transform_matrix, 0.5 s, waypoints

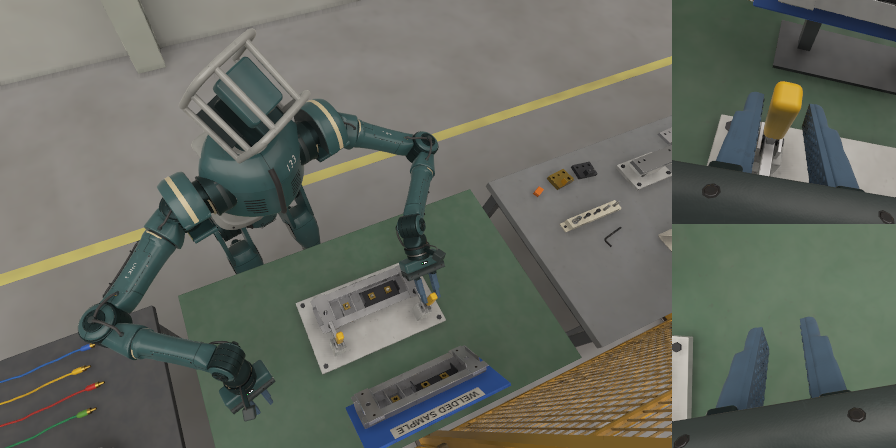R 529 -324 1017, 42 0 -91, 1 -100 1, 25. L 581 195 1002, 78 -20 -59, -26 -97 -1, 30. Base. Camera 655 -240 2067, -34 30 -89, 61 79 3
right matrix: 0.906 0.008 0.424 0.529 0.011 -1.000 -0.004 -0.324 0.424 0.008 -0.906 1.017; gripper: 0.025
left matrix: 0.568 -0.258 0.781 0.581 -0.157 -0.966 -0.204 0.195 0.808 -0.007 -0.590 1.002; gripper: 0.030
base: 0.000 0.000 0.000

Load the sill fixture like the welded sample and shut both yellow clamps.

right matrix: 0.906 0.009 0.423 0.529 0.011 -1.000 -0.004 -0.324 0.423 0.008 -0.906 1.017
left matrix: 0.591 -0.256 0.765 0.567 -0.162 -0.967 -0.199 0.200 0.790 -0.007 -0.613 1.037; gripper: 0.032
